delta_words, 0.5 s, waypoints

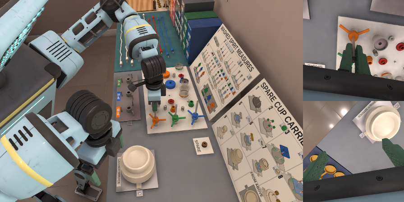R -138 517 279, 0 100 0, 41 0 91, 110. L -11 639 589, 0 100 0, -1 0 100, 7. Base. Camera 755, -3 71 70, 100 4 0

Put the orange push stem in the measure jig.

L left 7 up 74 away 5 close 7
